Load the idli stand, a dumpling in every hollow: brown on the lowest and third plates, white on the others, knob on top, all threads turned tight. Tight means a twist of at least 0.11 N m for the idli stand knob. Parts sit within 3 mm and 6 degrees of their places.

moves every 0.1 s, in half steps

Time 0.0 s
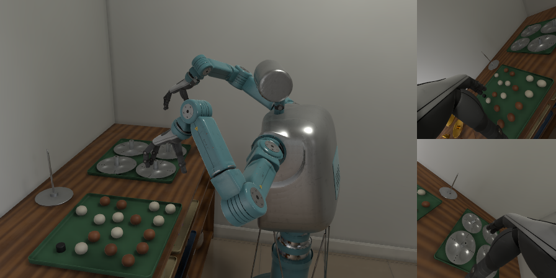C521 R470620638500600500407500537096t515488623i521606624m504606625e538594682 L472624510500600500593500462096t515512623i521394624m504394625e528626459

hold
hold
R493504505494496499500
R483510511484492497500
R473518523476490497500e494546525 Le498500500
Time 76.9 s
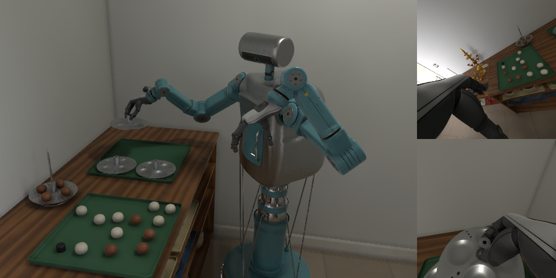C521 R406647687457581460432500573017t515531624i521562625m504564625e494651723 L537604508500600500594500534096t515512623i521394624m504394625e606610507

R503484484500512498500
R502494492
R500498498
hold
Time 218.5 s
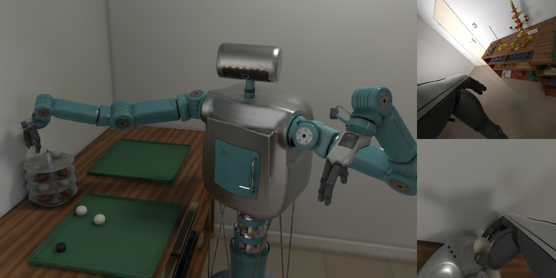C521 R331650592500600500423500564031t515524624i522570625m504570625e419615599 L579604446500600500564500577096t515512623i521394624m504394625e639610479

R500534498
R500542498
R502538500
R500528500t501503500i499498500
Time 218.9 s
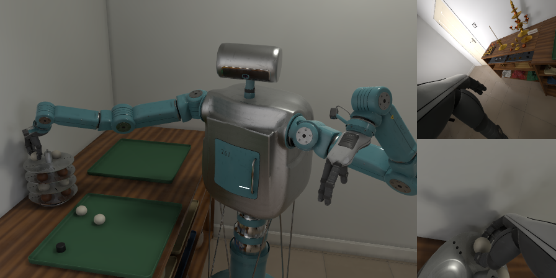C521 R332657592500600500423500564031t516524624i522570625m504570625e420620600 L579604446500600500564500577096t515512623i521394624m504394625e639610479

R500514500t500501500i500499500
Rt500499500i500501500m500501500
Rt500499500m500502500
R500498500t500498500i500502500m500503500
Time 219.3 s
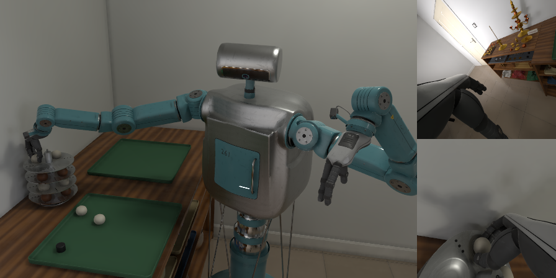C521 R332659592500600500423500564034t516522624i522572625m504571625e420620600 L579604446500600500564500577096t515512623i521394624m504394625e639610479

R500486500t500498500i500503500m500503500
R501468496t500495500i500504500m500505500
R510446482500494500500i500504500
R523434460500484500500i499503500
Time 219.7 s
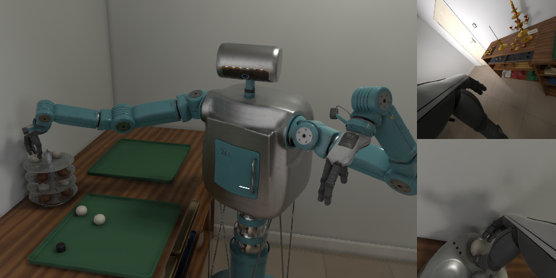C521 R332653590500600500422500563042t515519624i522576625m504576625e420619600 L579604446500600500564500577096t515512623i521394624m504394625e639610479

R541450435500474500500t500498500
R553474415500468500500
R565500410500464500500e512550511
R574516416500464498500
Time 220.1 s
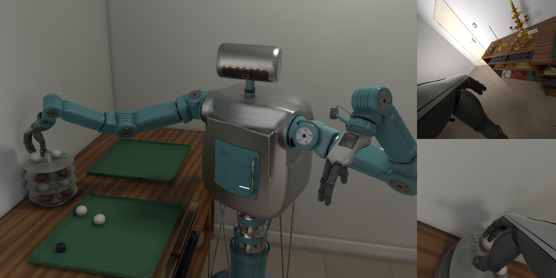C521 R341646577499600500412499548045t515517624i521577625m504577625e421627601 L579604446500600500564500577096t515512623i521394624m504394625e639610479

R581530428500462498500
R585540437498464498500
R589550448498464498500
R591556457498466498500
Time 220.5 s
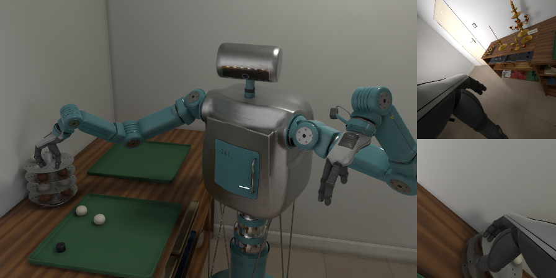C521 R360654561499600500402499520045t515517624i521577625m504577625e426640606 L579604446500600500564500577096t515512623i521394624m504394625e639610479

R592560465500468498500
R590564471500470498500
R590564475500470498500
R591564475498470498500e534542540
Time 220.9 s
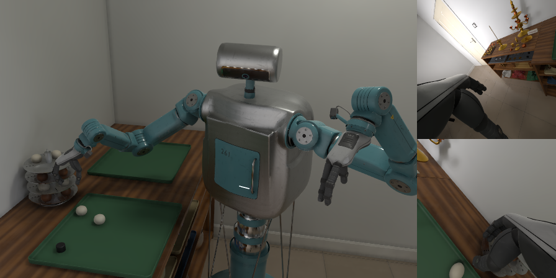C521 R379667554499600501400499497045t515517624i521577625m504577625e433651613 L579604446500600500564500577096t515512623i521394624m504394625e639610479

R591566475498470500500
R589566476500470500500
R587562476500472498500
R580556479500474498500
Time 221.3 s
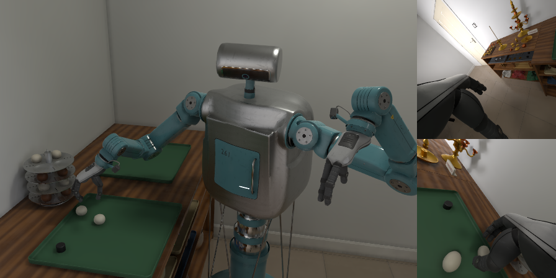C521 R398680549499600500403499476045t515517624i521577625m504577625e441659621 L579604446500600500564500577096t515512623i521394624m504394625e639610479

R561542485500480498500
R539528490500486498500
R518514494
hold
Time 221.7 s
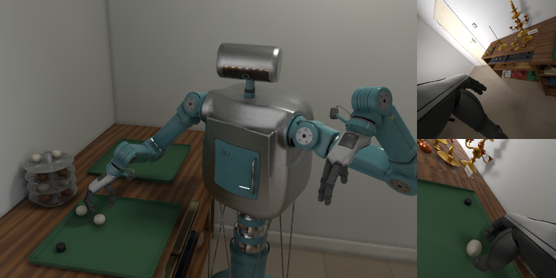C521 R407687547500600500406500465045t515517624i521577625m504577625e445662623 L579604446500600500564500577096t515512623i521394624m504394625e639610479

hold
R500500500
hold
R498504500
R492512498
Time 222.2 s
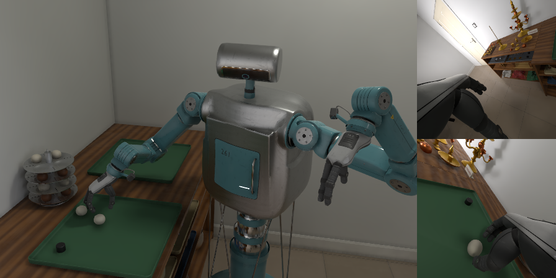C521 R407687546500600500406500466045t515517624i521577625m504577625e445662623 L579604446500600500564500577096t515512623i521394624m504394625e639610479

R488528497
R487546495
R489550495t500505500i500495500m500495500
R494538499
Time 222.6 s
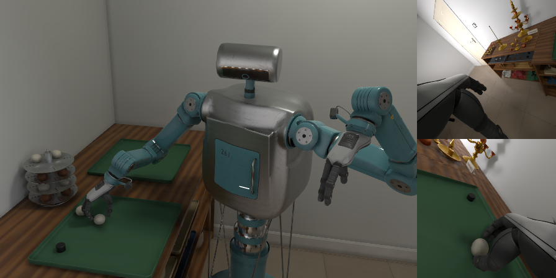C521 R405696546500600501406501466041t515519624i521575625m504575625e447663623 L579604446500600500564500577096t515512623i521394624m504394625e639610479

R498522500i500495500m500495500
R500510500t499500500i500495500m500495500
Rt500499500i500501500m500495500
Rt500502500i500499500m500500499
Rt501506499i500498499
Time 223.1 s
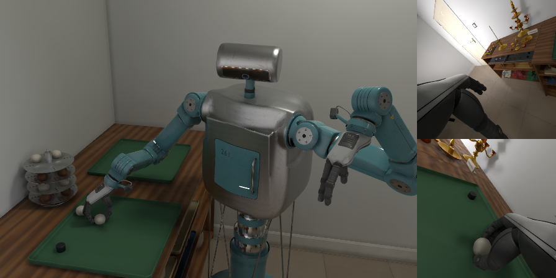C521 R405698546500600500406500466037t515520624i521572625m504571625e448664623 L579604446500600500564500577096t515512623i521394624m504394625e639610479

Rt500505500m500501500
R500492500
R500476500i500498500m500498500
R493450503498496502500i500497500
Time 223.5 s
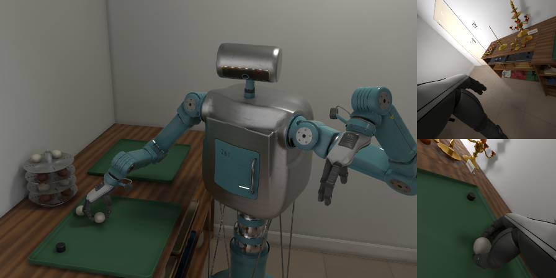C521 R405695546500600500406500465035t515521625i521572625m504571625e447664623 L579604446500600500564500577096t515512623i521394624m504394625e639610479

R484424507498492502500t500504499
R466410517500486500500e456456513
R445410527500478500500
R431416536500472500500
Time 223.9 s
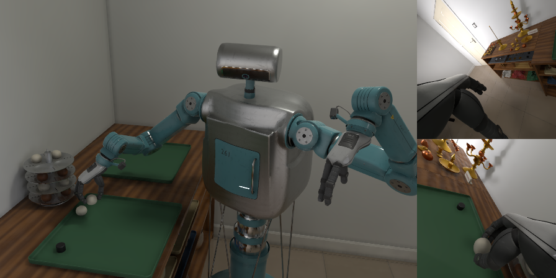C521 R396677550500600500411499454034t515522624i521571625m504571625e439656626 L579604446500600500564500577096t515512623i521394624m504394625e639610479

R421424542500468500500i500497500m500498500
R417428543500466500500t501504500
R416432545500464500500
R419436550500464500500t501505499i500496499m500497499
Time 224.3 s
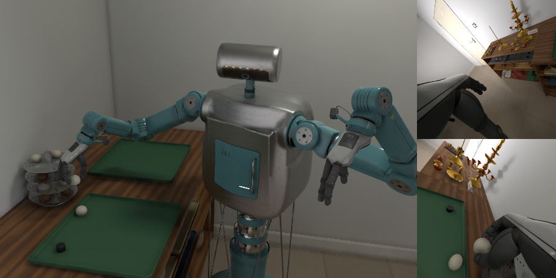C521 R381664558500600500423500436033t515522624i521570626m504570625e432643632 L579604446500600500564500577096t515512623i521394624m504394625e639610479

R422442557500462500500t500506499
R427448564500462500500
R433456571500460502500
R446468576500460502500
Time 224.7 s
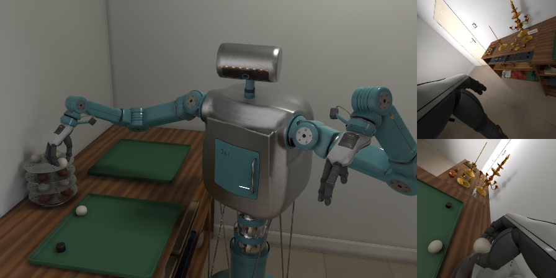C521 R366653571500600499444500417032t515522624i521570625m504570625e427632635 L579604446500600500564500577096t515512623i521394624m504394625e639610479

R458478581502462500500
R468488573502468500500
R480496553502478502500
R491500531502488502500
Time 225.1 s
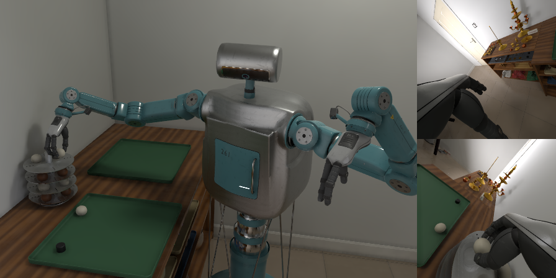C521 R359650586500600499464499407032t515523624i521569625m504570625e425626635 L579604446500600500564500577096t515512623i521394624m504394625e639610479

hold
R499500504500498500500
R500502500
hold
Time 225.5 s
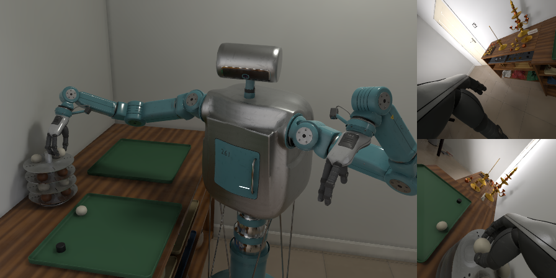C521 R358650587499600500466499406031t515523624i521569625m504569625e425626636 L579604446500600500564500577096t515512623i521394624m504394625e639610479

hold
R500508500
R500518500
R500534498
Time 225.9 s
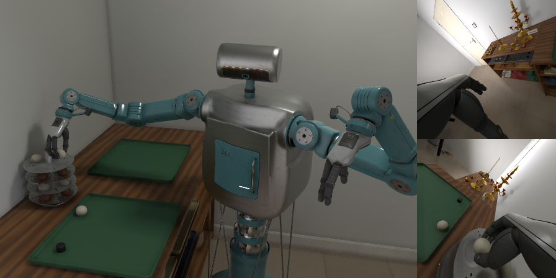C521 R358652587499600500466499406031t515523624i521569625m504569625e426627636 L579604446500600500564500577096t515512623i521394624m504394625e639610479

R500542498
R500538500
R500526500t501504500
R500514500t500501500i500499500m500499500
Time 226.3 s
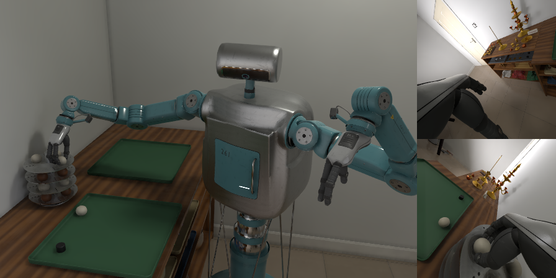C521 R358659587499600500466499406031t515523624i521569625m504569625e427630636 L579604446500600500564500577096t515512623i521394624m504394625e639610479

Rt500499500i500501500m500501500
Rt500499500i500502500m500502500
R500498500t500498500i500502500m500503500
R500488500t500497500i500503500m500503500
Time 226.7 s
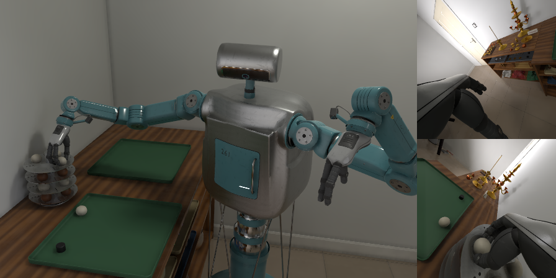C521 R358659587499600500466500406035t515521624i522572625m504572625e427630636 L579604446500600500564500577096t515512623i521394624m504394625e639610479

R503474497t500495500i500505500m500505500
R518466481500502498500i500505500m500505500
R536472465500504498500
R554504450500504500500
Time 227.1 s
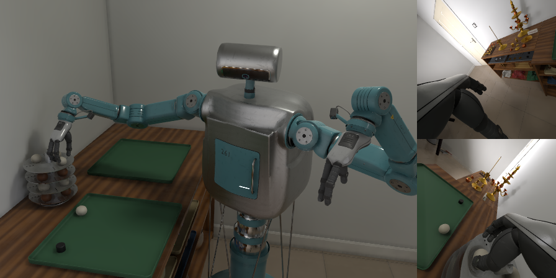C521 R363654582500600500465500406045t515517624i522577625m504577625e427629637 L579604446500600500564500577096t515512623i521394624m504394625e639610479

R562540442500506500500
R564560440500506500500
R562564442498506500500
R558572443498506500500
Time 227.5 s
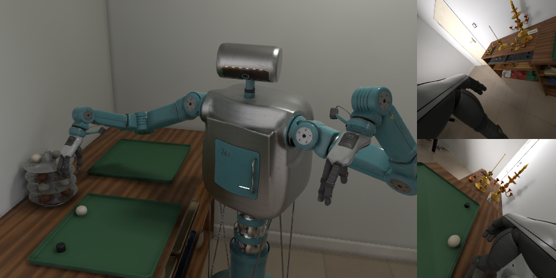C521 R377666570500600500461500408045t515517624i522577625m504577625e432638640 L579604446500600500564500577096t515512623i521394624m504394625e639610479

R552578450
R542582460500502498500
R531582472500502498500e527546488
R518566485500502500500
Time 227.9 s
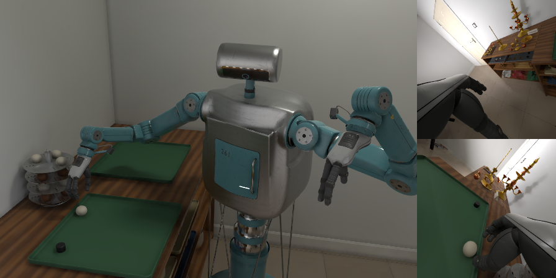C521 R385683562501600500459500409045t515517624i522577625m504577625e438648638 L579604446500600500564500577096t515512623i521394624m504394625e639610479

R508544493
R500522498
hold
hold
R500498502
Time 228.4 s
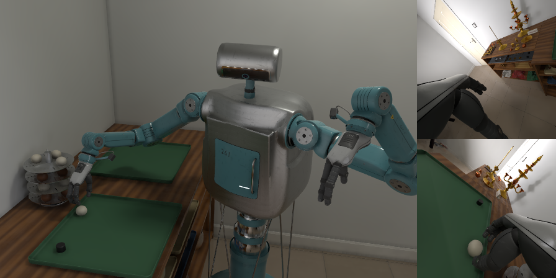C521 R385687562500600500458500409045t515517624i522577625m504577625e439650637 L579604446500600500564500577096t515512623i521394624m504394625e639610479

hold
R498504498
R495512493
R494528489
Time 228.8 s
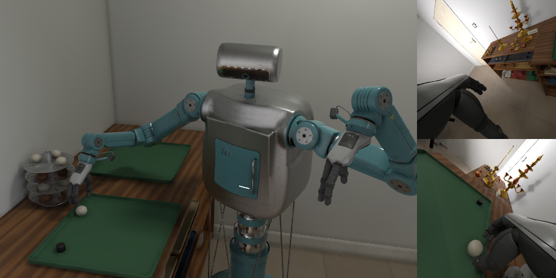C521 R384688561500600500458500409045t515517624i522577625m504577625e439651636 L579604446500600500564500577096t515512623i521394624m504394625e639610479

R495546487
R496550489t500507500i500495500m500496500
R497538495
R500522500i500495500m500496500
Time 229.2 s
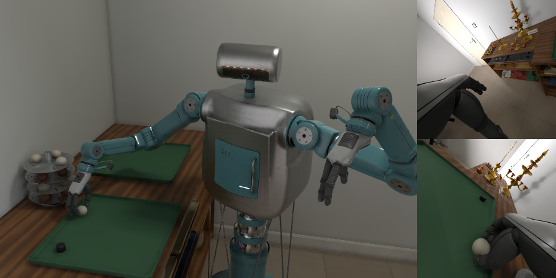C521 R384697559500600500458500409038t515521625i522574625m504574625e441654633 L579604446500600500564500577096t515512623i521394624m504394625e639610479

Rt499500500i499500500m500496500
R500504500t500499500m500496500
Rt500502500i500499500m500501500
Rt501506499i500496500m500501500
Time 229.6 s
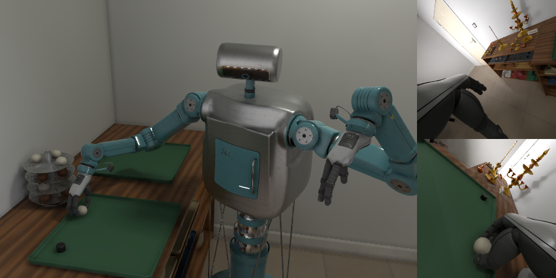C521 R384698559500600500458500409037t515520625i521574625m504572625e441654633 L579604446500600500564500577096t515512623i521394624m504394625e639610479

Ri500497500
R500492500m500499500
R500476500i500497499
R494450499500502500500i500496499
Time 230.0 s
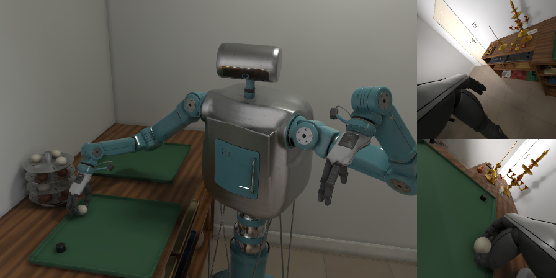C521 R384696559500600500458500409035t515523624i521573626m504573625e440654634 L579604446500600500564500577096t515512623i521394624m504394625e639610479

R484422497500504500500
R469406493500508500500
R451402489500514500500
R437408488500520500500
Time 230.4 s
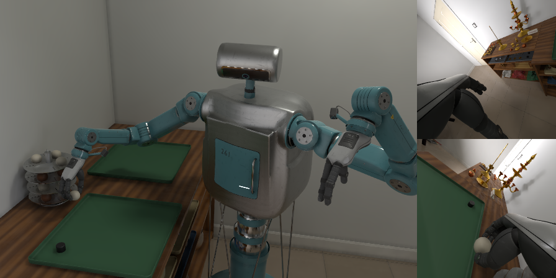C521 R377678558500600500453500412034t515523624i521572625m504572625e434647631 L579604446500600500564500577096t515512623i521394624m504394625e639610479

R429412487500522500500
R422418491500526500500
R418422500500528500500
R418428517500532502500m500499500
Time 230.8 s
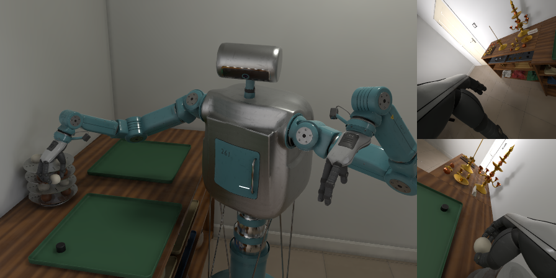C521 R361661557501600500438501422034t515523624i521572625m504572625e426637620 L579604446500600500564500577096t515512623i521394624m504394625e639610479

R420438538500536502500t500504500
R428452560500538502500i500496500
R440470577500538500500t500505499
R457484575500530500500m500498499
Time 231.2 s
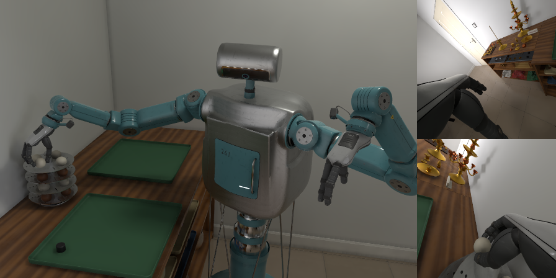C521 R347650568501600500419501441033t515524625i521572626m504572625e422629617 L579604446500600500564500577096t515512623i521394624m504394625e639610479

R473494558500520502500
R486498534500512502500i500495499
R495500513
hold
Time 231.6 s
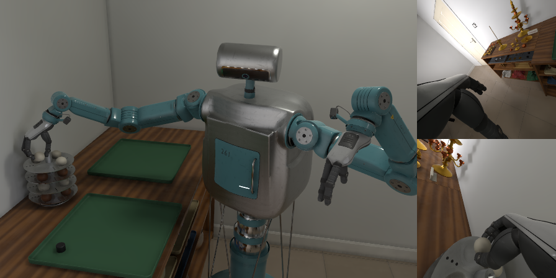C521 R343649576500600499414500450032t515524624i521571626m504571625e422628620 L579604446500600500564500577096t515512623i521394624m504394625e639610479

R500500500502500500500
R500500500
hold
R500502498
